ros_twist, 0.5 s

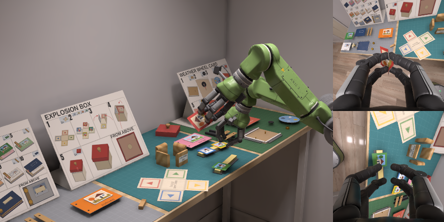R 522 -152 130, 40 -13 -91, 87 -27 42, 18, tips 18 -21 145, 18 12 143, -18 12 143, -18 -12 143. L 559 176 343, 67 2 -74, -34 -88 -33, 0, tips 19 6 146, 18 -6 145, -18 -6 145, -18 6 146. Base. Camera 385 1590 833, 20 -93 -32, -98 -20 -1

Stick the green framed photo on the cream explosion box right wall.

right_twist: {linear: {x: -0.009, y: 0.004, z: -0.132}, angular: {x: 0.00, y: 0.00, z: 0.00}}
right_gripper: {position: 0.032}
right_thumb: {thumb_x: 0.000, thumb_y: -0.010, thumb_z: 0.004}
right_index: {index_x: 0.000, index_y: 0.027, index_z: 0.010}
right_middle: {middle_x: 0.000, middle_y: 0.027, middle_z: 0.010}
right_ring: {ring_x: 0.000, ring_y: -0.027, ring_z: 0.010}
left_twist: {linear: {x: 0.037, y: 0.234, z: 0.143}, angular: {x: -0.55, y: -0.43, z: 0.85}}
left_gripper: {position: 0.000}
left_thumb: {thumb_x: 0.000, thumb_y: 0.000, thumb_z: 0.000}
left_index: {index_x: 0.000, index_y: 0.000, index_z: 0.000}
left_middle: {middle_x: 0.000, middle_y: 0.000, middle_z: 0.000}
left_ring: {ring_x: 0.000, ring_y: 0.000, ring_z: 0.000}
cmd_vel: {linear: {x: 0.000, y: 0.000}, angular: {z: 0.000}}
